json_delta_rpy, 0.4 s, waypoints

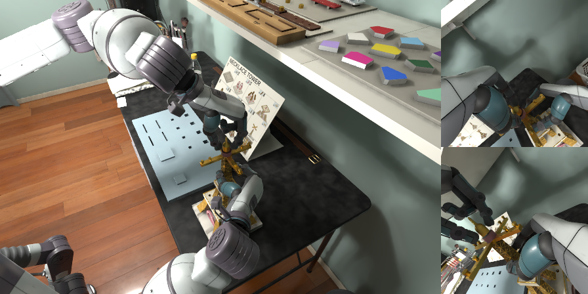R 679 -357 980, 17 94 -31, 98 -18 0, 16, tips 22 38 153, 30 74 154, 6 76 154. L 681 -349 1086, 1 -1 -100, -92 38 -1, 9, tips 18 -38 153, 28 -78 155, 9 -56 87. Base. Camera 372 -719 1540, 44 57 -70, 78 -63 -2

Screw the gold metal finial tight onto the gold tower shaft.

{"right": {"position": {"x": 0.1, "y": 0.0, "z": 0.0}, "grip": 0.02, "thumb": {"thumb_x": 2.0, "thumb_y": 24.2, "thumb_z": -8.0}, "index": {"index_x": -0.7, "index_y": -16.7, "index_z": -6.6}, "middle": {"middle_x": 0.7, "middle_y": -9.2, "middle_z": -3.8}}, "left": {"position": {"x": 0.1, "y": 0.0, "z": -0.1}, "grip": 0.00, "thumb": {"thumb_x": 4.6, "thumb_y": -13.7, "thumb_z": -2.9}, "index": {"index_x": -2.0, "index_y": 14.6, "index_z": -3.5}, "middle": {"middle_x": 0.0, "middle_y": 0.0, "middle_z": 0.1}}, "base": {"forward": -0.1, "left": -0.1, "turn_left": 0.0}}
